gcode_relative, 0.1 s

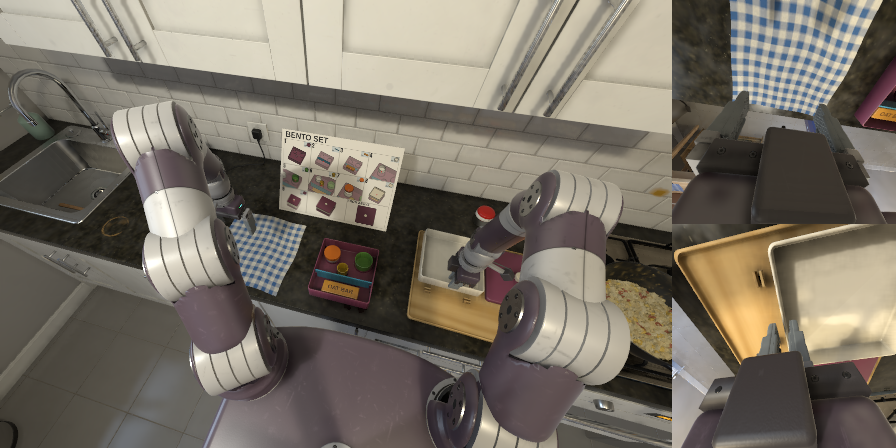R 426 -241 70, 0 0 -100, 100 -3 0, 17. L 394 426 168, 0 0 -100, 0 -100 0, 94. Base. Camera 13 19 828, 57 15 -81, 25 -97 0

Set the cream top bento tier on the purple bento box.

T1 G91 G1 X0.2 Y0.1 Z-8.6
